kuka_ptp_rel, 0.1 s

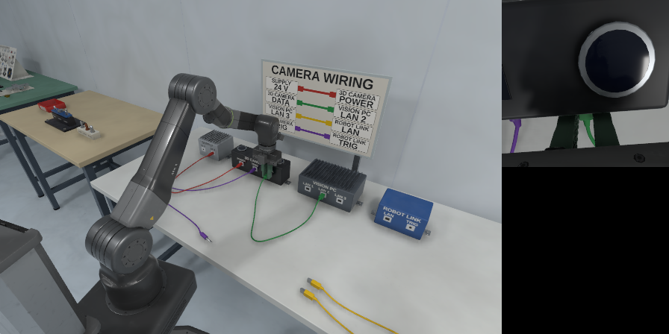R joints 12 55 61 0 65 3, 655 -197 48, -1 0 -100, -27 -96 0, 14. Torso joints 456. Base. Camera -287 -492 727, 78 30 -54, 35 -94 -2

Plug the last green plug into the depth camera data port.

PTP_REL {A1 0.02, A2 0.25, A3 -0.55, A4 0.00, A5 0.30, A6 -0.02}
GRIP(4.5)
